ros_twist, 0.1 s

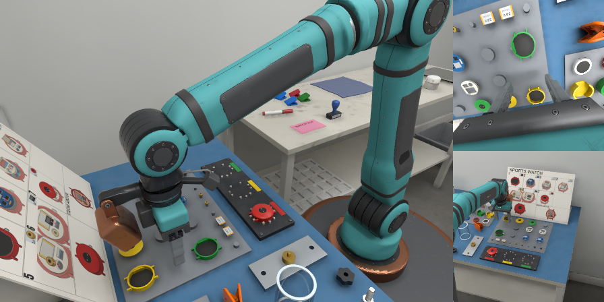R 709 132 863, 0 -1 -100, -20 98 -1, 66. Camera 707 527 1302, -23 -82 -53, -96 29 -3

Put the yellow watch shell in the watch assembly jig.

twist: {linear: {x: 0.122, y: 0.034, z: -0.048}, angular: {x: 0.00, y: 0.00, z: 0.00}}
gripper: {position: 0.066}
